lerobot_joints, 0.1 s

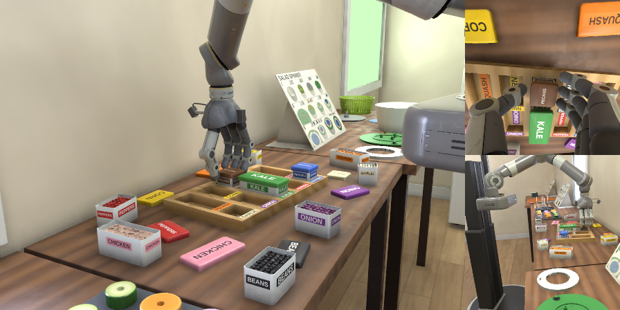R joints -36 62 -51 90 36 64 32, 667 8 926, 1 -4 -100, 14 -99 4, 61, tips 0 -43 176, 30 40 178, 0 42 178, -30 41 178. Torso joints 856. Base. Camera -97 770 1220, 67 -70 -24, -72 -69 -2
{"j1.pos": -35.6, "j2.pos": 61.9, "j3.pos": -51.3, "j4.pos": 90.2, "j5.pos": 36.4, "j6.pos": 64.5, "j7.pos": 31.5, "grip.pos": 40, "thumb_x.pos": 0.0, "thumb_y.pos": -42.7, "thumb_z.pos": 175.7, "index_x.pos": 30.3, "index_y.pos": 40.0, "index_z.pos": 177.7, "middle_x.pos": 0.0, "middle_y.pos": 41.8, "middle_z.pos": 177.9, "ring_x.pos": -30.3, "ring_y.pos": 41.0, "ring_z.pos": 178.3, "t1.pos": 856.2, "forward.pos": 0.0, "left.pos": 0.0, "turn_left.pos": 0.0}

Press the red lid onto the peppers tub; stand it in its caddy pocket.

{"j1.pos": -36.5, "j2.pos": 60.4, "j3.pos": -52.5, "j4.pos": 90.7, "j5.pos": 34.9, "j6.pos": 65.9, "j7.pos": 30.9, "grip.pos": 42, "thumb_x.pos": 0.0, "thumb_y.pos": -47.2, "thumb_z.pos": 175.8, "index_x.pos": 30.3, "index_y.pos": 45.0, "index_z.pos": 177.7, "middle_x.pos": 0.0, "middle_y.pos": 45.4, "middle_z.pos": 177.9, "ring_x.pos": -30.3, "ring_y.pos": 44.8, "ring_z.pos": 178.3, "t1.pos": 856.4, "forward.pos": 0.0, "left.pos": 0.0, "turn_left.pos": 0.0}
